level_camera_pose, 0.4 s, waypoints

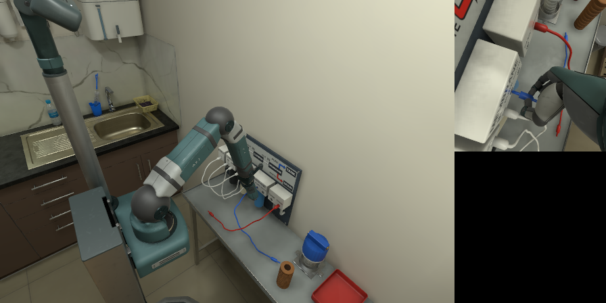R 147 957 955, -2 68 73, 34 69 -64, 3, tips 18 33 107, 18 57 108, 6 45 62. Base. Camera 1933, 1 59 81, 100 -3 0
R537739489498568573534569436003t500500500i500500500m500500500 B500500500

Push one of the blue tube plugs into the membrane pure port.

R539739490499568573533569436000t500505498i501494497m500499501
